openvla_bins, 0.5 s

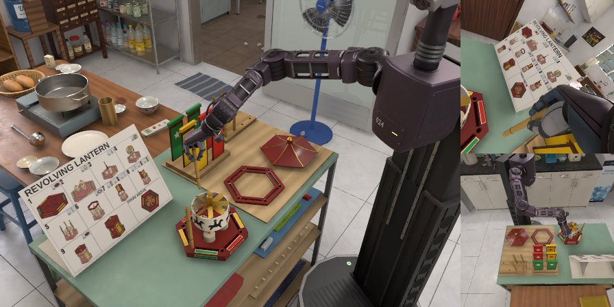R -114 14 1346, 1 78 62, -100 -5 8, 7, tips 12 29 104, 20 48 106, 5 49 105, -8 35 51, -18 34 46. Base. Camera 1049, 0 -78 -62

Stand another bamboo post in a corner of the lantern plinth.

100 191 76 128 110 113 0 128 128 128 128 128 128 128 128 128 128 128 128 128 128 128 128 128 128
